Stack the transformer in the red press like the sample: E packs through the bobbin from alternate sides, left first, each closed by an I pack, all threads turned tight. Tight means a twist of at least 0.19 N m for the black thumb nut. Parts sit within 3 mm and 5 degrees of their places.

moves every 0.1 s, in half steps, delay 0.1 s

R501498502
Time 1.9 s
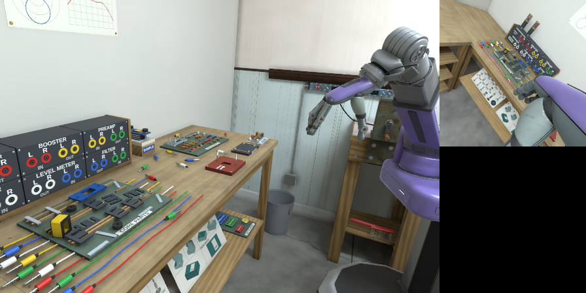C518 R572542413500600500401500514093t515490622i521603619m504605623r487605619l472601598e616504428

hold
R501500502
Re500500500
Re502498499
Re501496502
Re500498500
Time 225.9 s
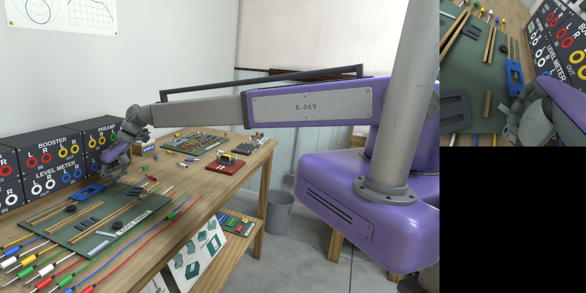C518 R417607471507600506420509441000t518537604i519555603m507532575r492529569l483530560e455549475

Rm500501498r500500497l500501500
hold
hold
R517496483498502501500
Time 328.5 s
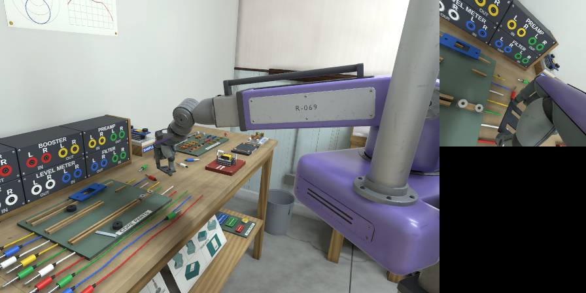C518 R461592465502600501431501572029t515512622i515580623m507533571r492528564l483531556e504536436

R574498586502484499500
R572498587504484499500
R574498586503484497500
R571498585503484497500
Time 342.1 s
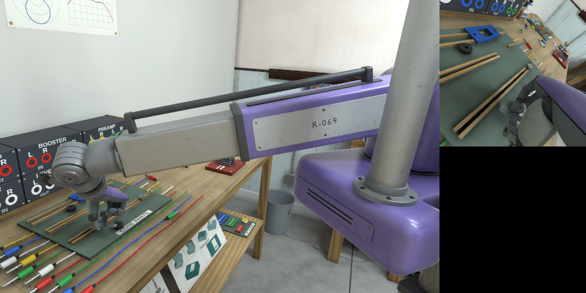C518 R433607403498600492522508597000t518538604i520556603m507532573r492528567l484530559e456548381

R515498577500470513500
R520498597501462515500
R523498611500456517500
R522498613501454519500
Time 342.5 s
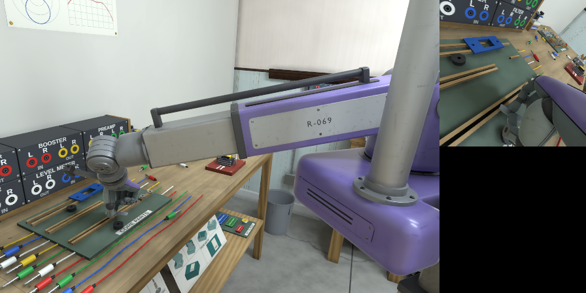C518 R436607418492599491501509600000t518538604i520556603m507532573r492528567l484530559e467548392

R522500607498458518500
R520502595497464516500
R515510569498474511500
R509518542500484506500
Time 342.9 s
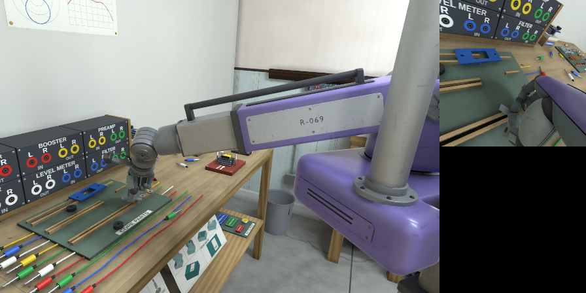C518 R440607438485598486473510596000t518538604i520556603m507532573r492528567l484530559e482549412

R504522518
R502520506501498502500t500503498i500497498
Rt500501499i500499499r500500499
Rt500499500i500501500r500500501
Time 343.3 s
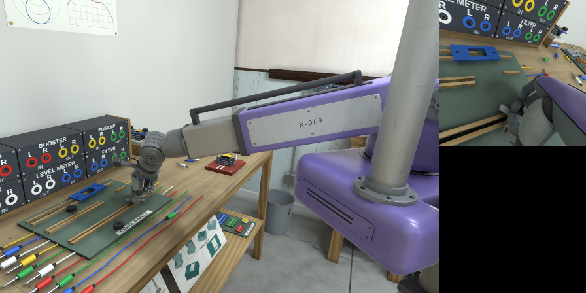C518 R441611441484598485468509594000t518538604i520556603m507532573r492528567l484530559e485552418

Rr499500500
R503500501t500498500r500500499
Rt500496500i499504501m500501505r500501503l500500502
Rt500494501i498507502m500502509r500502505l499500505
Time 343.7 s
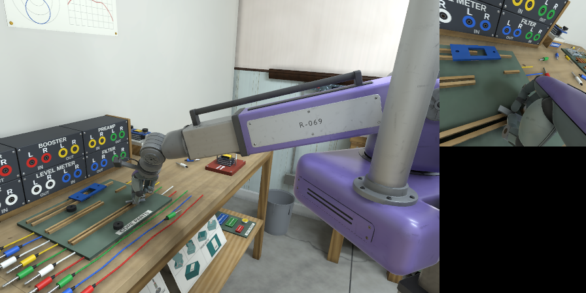C518 R441612441483597485468509594000t517536604i520557603m507532573r492528568l484530559e485553418

Rm500501505r499501506
Rt500498500i499504501m500501503r499502506l499502508
Rm500501503r499501505l500502507
hold
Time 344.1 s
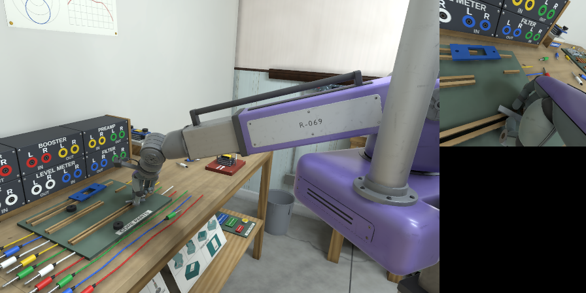C518 R441612442483597485468509594002t517531604i518563605m507534580r492531576l482531567e485553418

Ri500501500m500501503
Ri500501500m500501503
Rm500501503
Rm500501503
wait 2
R500486500
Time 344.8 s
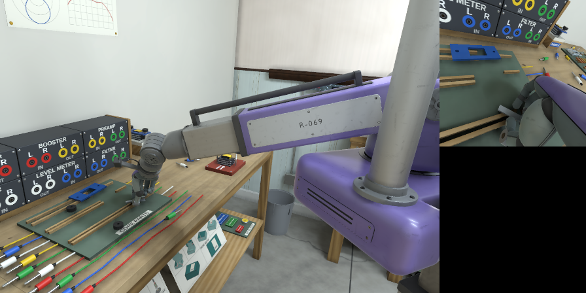C518 R441612442483598485468509594003t517531604i518564605m507536587r491531578l482532569e485553418

R500474500
R502468499
R502472499
hold
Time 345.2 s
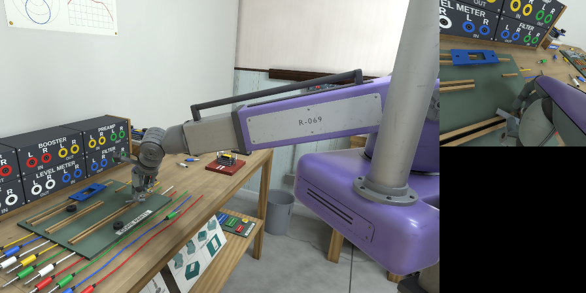C518 R441607441483598485468509594004t517531604i518564605m507536587r491531578l482532570e485550418

hold
R503498501
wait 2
Rt500500501i499501502
Rt501494507i498509510
Rt502482514i497524515
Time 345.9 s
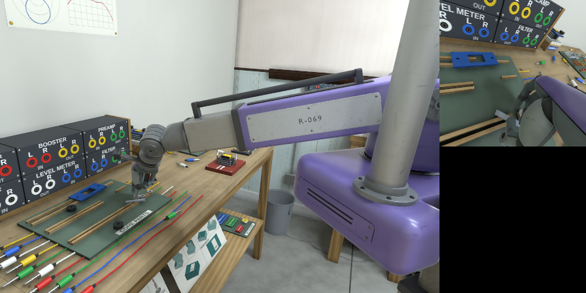C518 R441606441483598485468509594004t517531604i518565605m507536587r491531578l482532570e485548418

Rt499468516i497531511
Rt498470511i500526504
Rt497477503
Ri501507499
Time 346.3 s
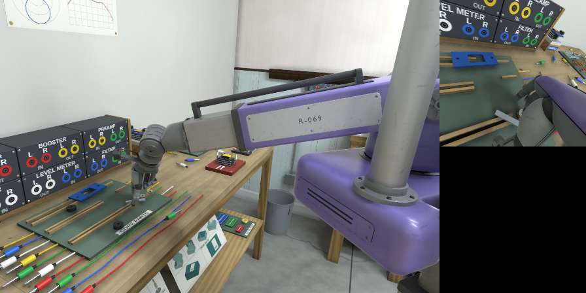C518 R441606441483598485468509594049t517501622i515596620m507536587r491531578l482532570e485548418

Rt498495499
Rt499498500
R500494500500492500500t500504500i500496501
R500488500502476499500t500508500i500493502
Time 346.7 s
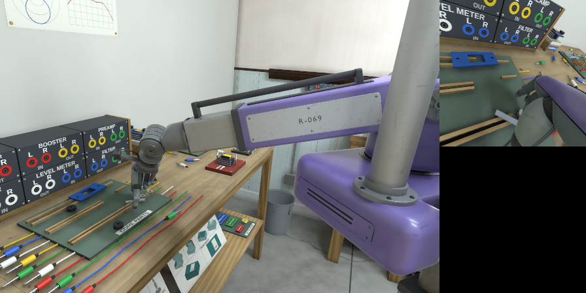C518 R441606441483598485468509594064t515490622i516603619m507536587r491531578l482532570e485548418

R501486502505460496500t500511500i500491503
R501490502507446495500t500511500
R498494501507438495500t500511500i500493501
R501496502508434497500t500504500i500496501
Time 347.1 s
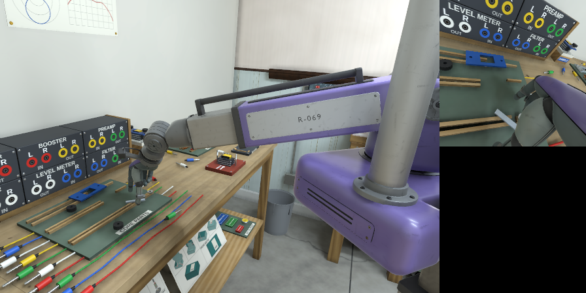C518 R441604441490598485447508584048t515502622i516594621m507536587r491531578l482532570e488547421

R501496502508434499500t500502500
R503498501508436499500t500501500i500497501
R500498500508436499500
R500498500509434501500t499502500i499496501
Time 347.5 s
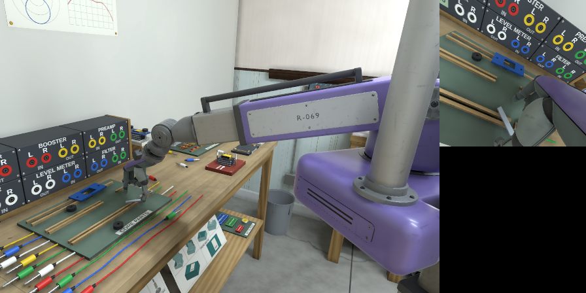C518 R441604442498599487416505554040t515507622i516589622m507536587r491531578l482532570e490547428

R502498499510434503500
R504498501510434503500t500507500i500490501m500500499r500500498
R504498499510436503500t500498500i500499500m500501500r500501500
R503498501508436504500t500499500i500502500
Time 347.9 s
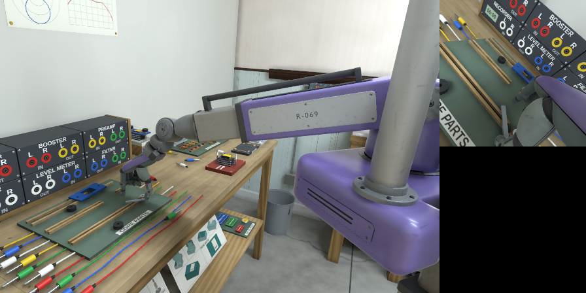C518 R441604442502600494401503512034t515510622i515583623m507536587r491531578l482532569e491547436

R502498499506442504500t500505499i500494500m500500499r500499498l501500500
R503498501504452505500t500501500i500502500m499500500r500500499l500500501
R503498501503470503500
R503498501503484501500m500500501
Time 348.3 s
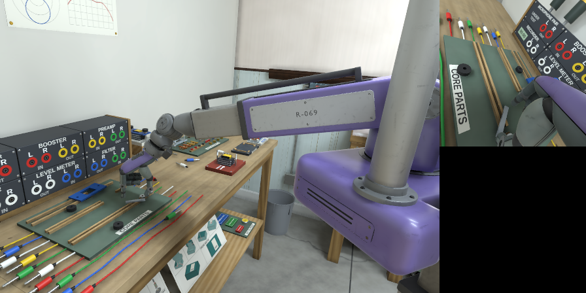C518 R441604442501600499403500474030t515513622i515580623m506536586r491531578l482532569e489547443

hold
R502498499500500500500
hold
R502500499
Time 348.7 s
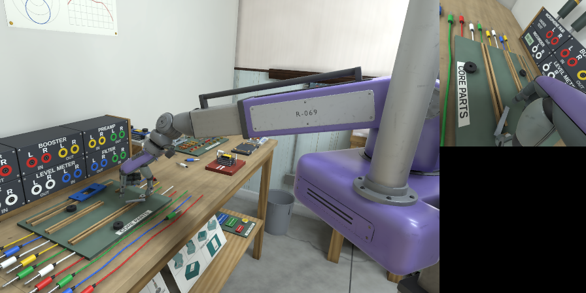C518 R441604442500600500406500467035t515510622i515585623m506536587r491532578l482532570e488547444

R502510499500498500500
R504522499500494500500
R504526499500492500500
R502522499500494500500
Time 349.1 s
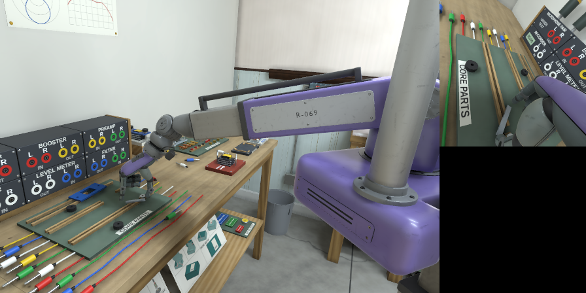C518 R441606442500600500406500466035t515510622i515585623m506536587r491532578l482532570e488549444

R502514499500496500500
hold
hold
Rt501502500i500498500
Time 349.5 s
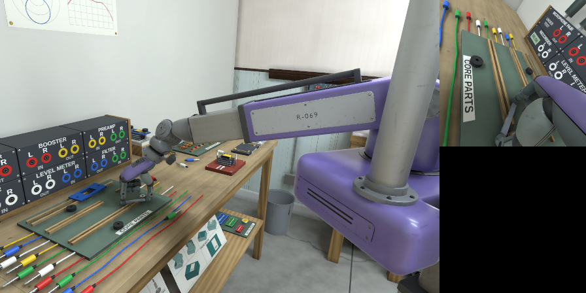C518 R441609442501600500407501463035t515510622i515585623m506536587r491532578l482532570e487552445

Rt501505500i500495500
Rt500505500i499494500
Ri499494500
Rt500502500i500497500
Rt501507499i501493500m500499497r500499497l501500499
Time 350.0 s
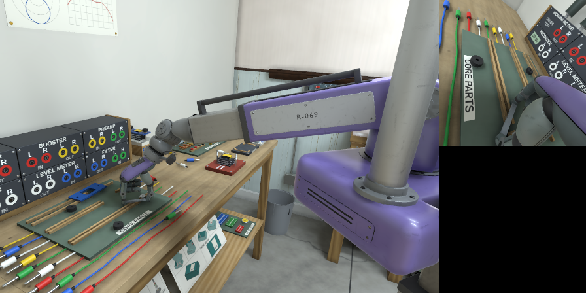C518 R441609442501600500407501463032t515511622i515580623m506536587r491532578l482532570e487552445

R502498499t501510499i501490500m500498496r500499496l502499496
R502484499m500498496r500499496
R502468499t500511499i501489500m500498496r500499496l502499496
R503460501t500510499m500498496r500499496l501499496
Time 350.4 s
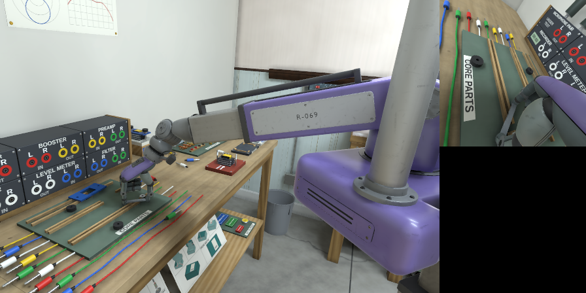C518 R441609442501600500407501463030t515512622i515580623m507535583r491531575l483531567e487551445

R503464501m500499496r500499496l501499496
R501476502m500499496r500499496l501499496
Rm500499496r500499496l501500497
R502496499m500499496r500499496
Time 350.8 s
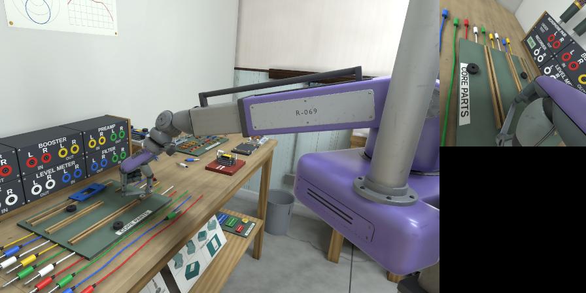C518 R441602442500600500407500463029t515512622i515579623m507533578r492530571l484530561e488546445

Rm500499496r500499496l500501499
Rm500499496r500499496l500501499
hold
R503494501m500500497r500500496l500501499
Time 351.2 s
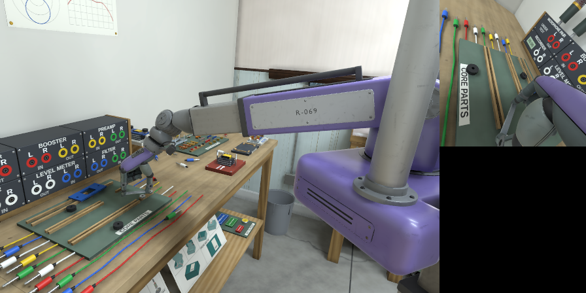C518 R441602442500600500407500463028t515512622i515579623m507532573r492529568l483530558e488546445

R503476503
R507452508500502500500
R524436530500508500500
R543436554500514500500
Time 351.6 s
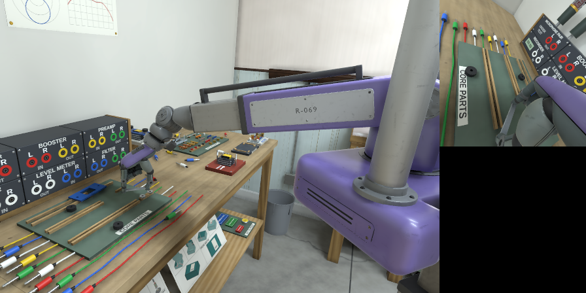C518 R442598442500600500407500463028t515512622i515579623m507532571r492528565l483531557e488542445

R560454576500520500500
R568478588500522500500
R571494591500522500500
R572498593500524500500
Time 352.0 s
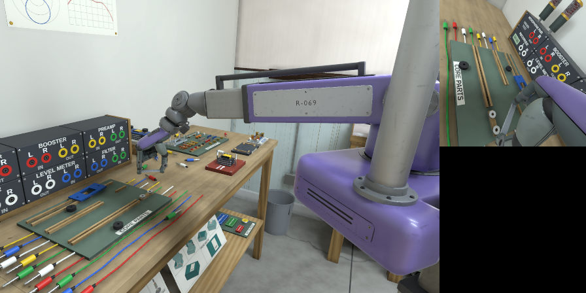C518 R452589455500600500403500474028t515512622i515579623m507532570r492528565l483531557e499535453

R572498593502524499500
R572500593502524499500
R572500593502524499500
R570498594502524499500
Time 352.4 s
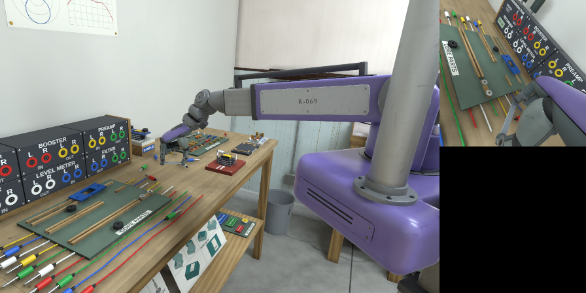C518 R467589474500600500400500490028t515512622i515579623m507532570r492528565l483531557e513534464

R570498594502524499500
R572498593502524499500
R572500593502524499500
R572498593502524499500
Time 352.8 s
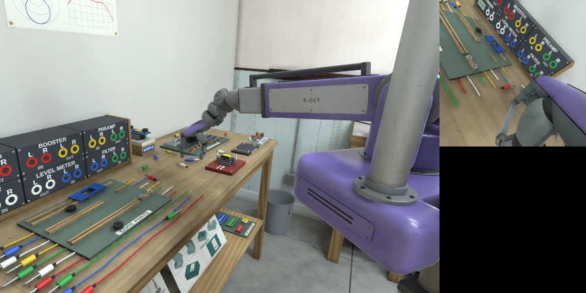C518 R481589492500600500400500507028t515512622i515579623m507532570r492528565l483531557e525535475

R572498593502522499500
R572498593502524499500
R572498593502524499500
R572500593502524499500
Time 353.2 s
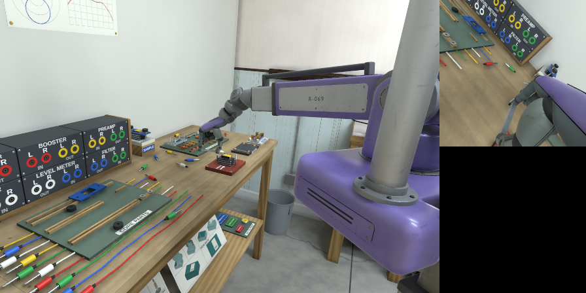C518 R495589510500600500403500523028t515512622i515579623m507532570r492528565l483531557e537535486

R570504592502522499500
R566514587502522499500
R555530569499518498500
R539544550499514498500
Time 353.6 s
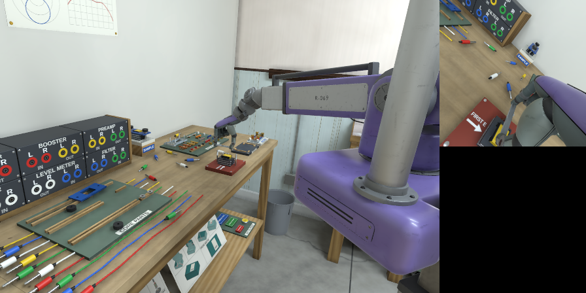C518 R509590528500600501407500538028t515512622i515579623m507532570r492528565l483531557e547536498

R522550526502508499500
R510546511
R504528501
hold
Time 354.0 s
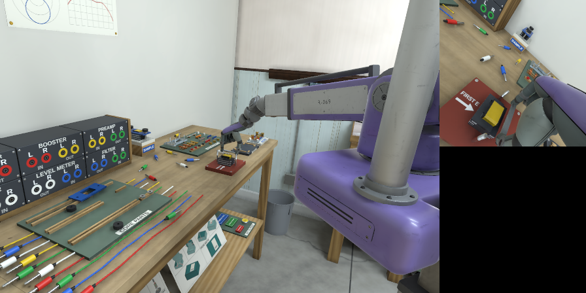C518 R515600535500600501410500544028t515512622i515579623m507532570r492528565l483531557e551544503

hold
R500496500
hold
hold
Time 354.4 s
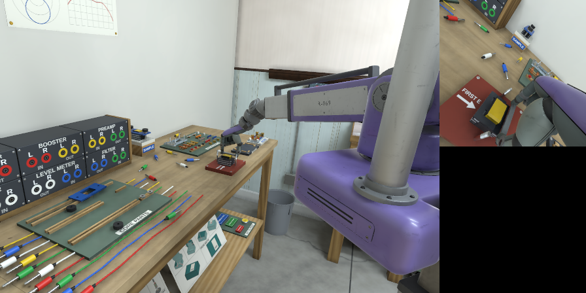C518 R515601535500600501410500544028t515512622i515579623m507532570r492528565l483531557e551545503

hold
R501498497
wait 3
R501500497498500501500
R501504497494500502500
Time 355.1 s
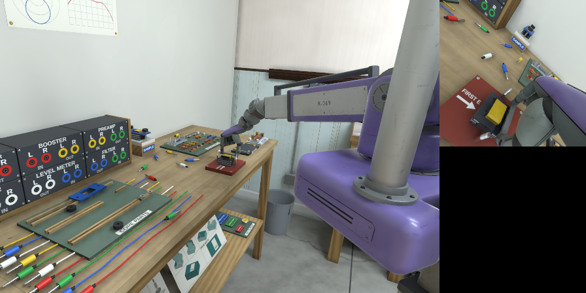C518 R515601534500600501410500544028t515512622i515579623m507532570r492528565l483531557e551545503

R501508496492500503500
R501510496495500504500
R501510496497500503500
R501508496t500506499i500494500
